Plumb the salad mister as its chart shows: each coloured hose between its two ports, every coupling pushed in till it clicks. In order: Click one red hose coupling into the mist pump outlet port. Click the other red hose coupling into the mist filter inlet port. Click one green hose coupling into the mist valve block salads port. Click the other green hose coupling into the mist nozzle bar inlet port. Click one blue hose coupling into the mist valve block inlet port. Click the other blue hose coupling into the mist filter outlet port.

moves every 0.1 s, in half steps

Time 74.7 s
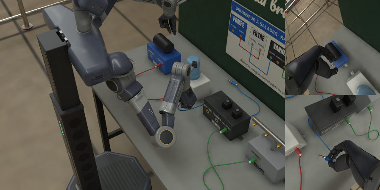C544 R528817567464582544566556449009t514534624i524557625m506559625r490543556l478542551e502797498 L522777661520596480534474410025t515473624i523434625m506434625r490460566l479461559e455726687

R513524415518558524500e425480419
R522538427519552520500e427478433
R518542453515538513500t504515495m500493497e444484456
R507536478510524506500t504517495e465490475
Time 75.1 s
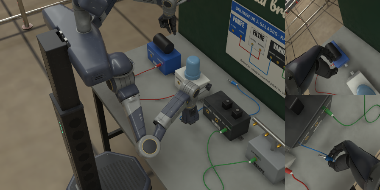C544 R533825554473571565538570440009t515534624i524558625m506559625r490543556l478542551e486793484 L522777661520596480534474410025t515473624i523434625m506434625r490460566l479461559e455726687

R501522494503512503500e487494489
Rt504515495i498492497
Rt504512497i498493498m500495498
hold
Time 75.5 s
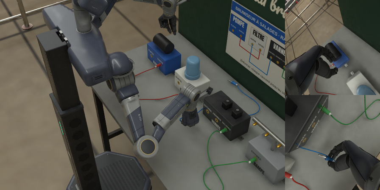C544 R533827554474570566535571439010t516533625i524558626m506559625r490543556l478542551e484792482 L522777661520596480534474410025t515473624i523434625m506434625r490460566l479461559e455726687

Rt503512496
Rt502512496
R498500500
R505506505498502500500
